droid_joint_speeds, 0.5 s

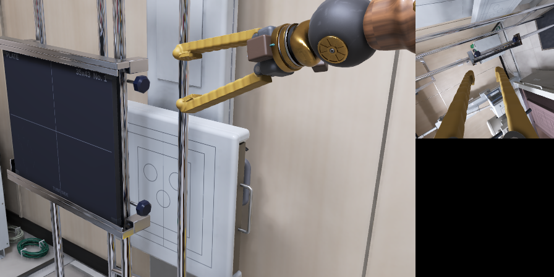R joints -40 -18 125 -28 5 -49, 535 420 1394, 74 57 -36, -41 -4 -91, 70. Camera -338 512 1584, 94 -14 -33, -14 -99 3

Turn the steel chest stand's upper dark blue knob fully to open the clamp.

[0.26, 0.22, 0.13, 0.21, -0.72, 0.34, 0.50]
